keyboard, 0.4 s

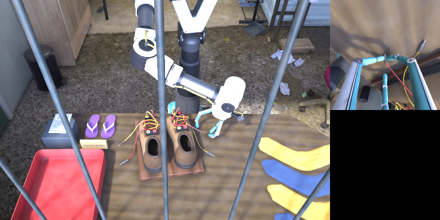R 183 1021 838, -20 97 10, -82 -12 -57, 41, tips 0 -9 200, 9 6 200, -52 30 200. Base. Camera 1835, -1 72 69, 100 2 0

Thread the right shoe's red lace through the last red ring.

> x16 thumb 0 2 -2 index -6 -6 -1
